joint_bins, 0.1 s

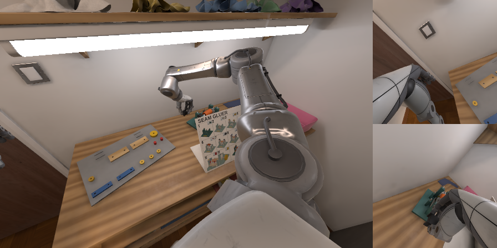R joints 80 77 -90 87 -112 91 -61, 599 -509 178, -1 0 -100, -1 -100 0, 21, tips 16 32 134, 25 69 135, 7 70 136, -11 64 131. L joints 75 57 -53 123 61 -95 77, 635 150 361, 0 0 -100, -100 0 0, 104, tips 9 10 133, 25 -112 135, 6 -113 135, -11 -113 131. Torso joints 746. Base. Head -44 41. Camera 117 -60 652, 54 -53 -66, -70 -72 0

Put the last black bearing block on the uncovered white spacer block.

126 135 128 124 128 123 118 15 128 128 128 128 128 128 128 128 128 128 128 128 128 128 128 128 128 128 128 255 128 128 128 128 128 128 128 128 128 128 128 128 128 128 128 128 128 128
